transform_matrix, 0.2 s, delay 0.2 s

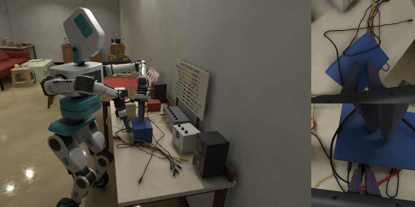R 412 -7 50, 23 14 -96, 55 -84 0, 11. L 490 26 130, 14 -35 -93, -3 -94 35, 22. Base. Camera 952 -1030 696, -31 88 -36, 94 34 4
right matrix: 0.804 0.550 0.226 0.412 0.531 -0.835 0.145 -0.007 0.268 0.003 -0.963 0.050; gripper: 0.011
left matrix: 0.990 -0.030 0.139 0.490 0.021 -0.937 -0.348 0.026 0.141 0.347 -0.927 0.130; gripper: 0.022
base: 0.000 0.000 0.000

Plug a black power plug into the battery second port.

right matrix: 0.805 0.551 0.221 0.410 0.532 -0.834 0.143 -0.008 0.263 0.003 -0.965 0.050; gripper: 0.000
left matrix: 0.991 -0.028 0.129 0.490 0.020 -0.935 -0.353 0.026 0.130 0.353 -0.927 0.116; gripper: 0.023
